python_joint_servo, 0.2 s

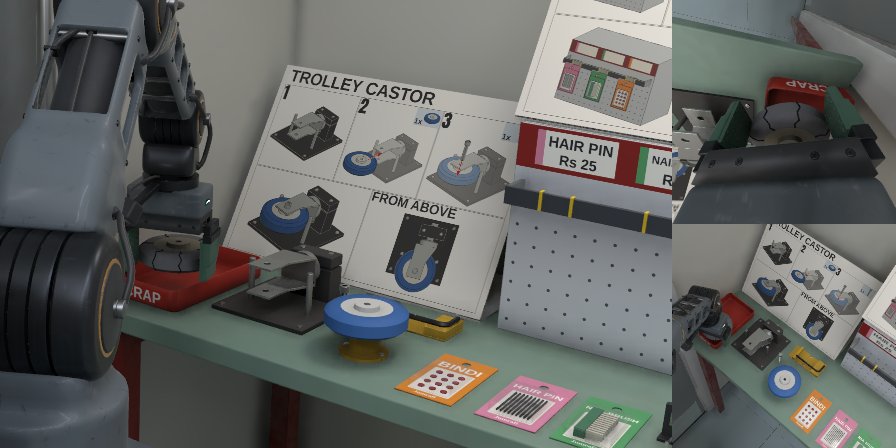R joints -30 42 84 0 54 8, 519 267 880, 0 1 -100, -38 92 0, 91. Torso joints 460. Camera -504 -614 1342, 81 51 -28, 54 -84 6
arm.servo_j([-0.524, 0.727, 1.462, 0.005, 0.946, 0.131])
arm.gripper.move(0.091)
torso.move(0.460)

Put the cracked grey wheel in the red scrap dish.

arm.servo_j([-0.527, 0.776, 1.366, 0.000, 0.987, -0.171])
arm.gripper.move(0.071)
